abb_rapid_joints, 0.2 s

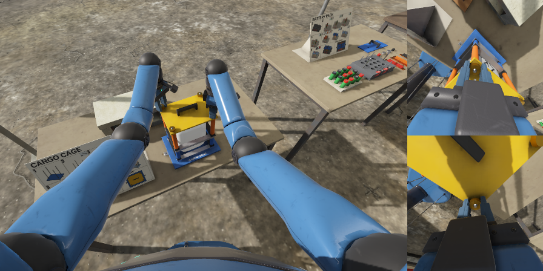R joints -16 50 58 0 -108 -59, 670 -44 293, 0 0 -100, 97 -25 0, 26. L joints -2 55 48 0 -103 59, 716 198 291, -1 0 -100, 84 -54 0, 26. Torso joints 714. Base. Head 0 54. Camera 104 0 910, 58 0 -81, 0 -100 0
T_ROB_R: MoveAbsJ [-16.2,49.9,58.4,0.1,-108.3,-59.1], vmax, fine, tool0;
T_ROB_R: g_MoveTo 25.6;
T_ROB_L: MoveAbsJ [-1.6,55.1,47.7,0.2,-103.0,58.8], vmax, fine, tool0;
T_ROB_L: g_MoveTo 25.6;
Set_torso [714.0];
Set_base [0.0,0.0,0.0];
Set_head [0.1,54.3];

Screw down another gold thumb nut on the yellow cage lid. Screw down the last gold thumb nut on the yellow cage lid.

T_ROB_R: MoveAbsJ [-16.2,49.7,58.7,0.1,-108.3,-39.6], vmax, fine, tool0;
T_ROB_R: g_MoveTo 0.0;
T_ROB_L: MoveAbsJ [-1.5,54.9,48.1,0.1,-103.3,39.2], vmax, fine, tool0;
T_ROB_L: g_MoveTo 0.0;
Set_base [-0.1,-0.1,0.0];
